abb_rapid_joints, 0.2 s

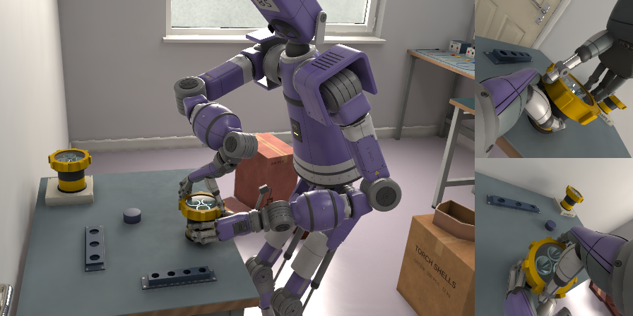R joints 96 -7 -101 92 58 -114 152, 392 89 100, 0 1 -100, 61 -79 -1, 96, tips 13 -18 121, 21 109 122, 3 115 122, -14 103 122. L joints -7 19 -13 114 42 -5 48, 388 90 44, 49 -83 -28, -86 -51 1, 74, tips 14 -5 124, 21 -93 127, 3 -93 126, -13 -93 122. Torso joints 465. Base. Camera 880 1245 794, -42 -82 -40, -90 43 6
T_ROB_R: MoveAbsJ [96.5,-7.5,-100.9,91.5,57.5,-114.2,151.9], vmax, fine, tool0;
T_ROB_R: g_MoveTo 96.0;
T_ROB_R: Set_thumb [13.0,-18.1,120.6];
T_ROB_R: Set_index [20.8,109.1,122.4];
T_ROB_R: Set_middle [3.1,114.7,122.1];
T_ROB_R: Set_ring [-13.6,103.2,121.8];
T_ROB_L: MoveAbsJ [-7.0,18.8,-12.7,113.5,42.0,-4.5,47.9], vmax, fine, tool0;
T_ROB_L: g_MoveTo 73.9;
T_ROB_L: Set_thumb [13.8,-4.5,124.3];
T_ROB_L: Set_index [20.8,-93.5,127.0];
T_ROB_L: Set_middle [3.3,-93.3,126.3];
T_ROB_L: Set_ring [-12.7,-92.9,121.7];
Set_torso [464.6];
Set_base [0.0,0.0,0.0];

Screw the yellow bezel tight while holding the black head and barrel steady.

T_ROB_R: MoveAbsJ [96.2,-7.9,-101.2,90.7,57.3,-114.4,152.3], vmax, fine, tool0;
T_ROB_R: Set_thumb [15.0,-19.1,119.6];
T_ROB_R: Set_index [20.8,110.1,121.4];
T_ROB_R: Set_middle [3.1,115.6,121.1];
T_ROB_R: Set_ring [-13.6,104.2,121.7];
T_ROB_L: MoveAbsJ [-7.8,16.1,-11.7,113.7,40.7,-4.8,47.2], vmax, fine, tool0;
T_ROB_L: g_MoveTo 75.0;
T_ROB_L: Set_thumb [13.9,-3.9,124.4];
T_ROB_L: Set_index [21.0,-93.9,127.1];
T_ROB_L: Set_middle [3.3,-93.8,126.1];
T_ROB_L: Set_ring [-12.6,-93.5,121.8];
